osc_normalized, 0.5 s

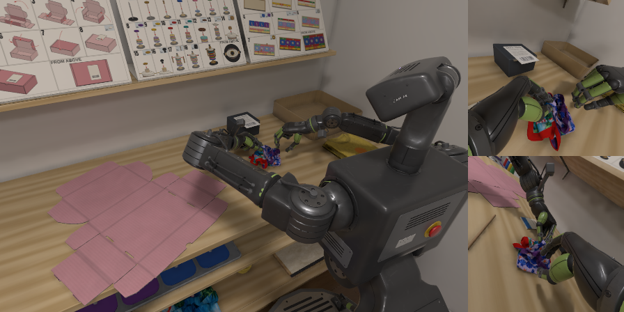R 540 -56 823, 21 24 -95, 62 72 31, 26, tips 15 26 124, 24 66 125, 7 67 125, -10 40 66, -21 39 59. L 591 21 803, -31 -76 -57, -93 38 0, 0, tips 16 -42 123, 24 -52 126, 6 -49 123, -9 -38 58, -20 -38 55. Base. Camera -291 546 1466, 75 -34 -57, -40 -91 2

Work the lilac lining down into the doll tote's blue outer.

[-0.016, -0.035, -0.068, 0.053, -0.031, 0.037, 0.81, 0.001, 0.042, -0.002, 0.000, -0.045, 0.001, 0.000, -0.045, 0.001, 0.000, 0.000, 0.000, 0.000, 0.000, 0.000, 0.000, 0.000, 0.000, 0.000, 0.000, 0.000, 0.99, 0.000, 0.000, 0.000, 0.000, 0.000, 0.000, 0.000, 0.000, 0.000, 0.000, 0.000, 0.000, 0.000, 0.000, 0.000, 0.000, 0.000, 0.000]
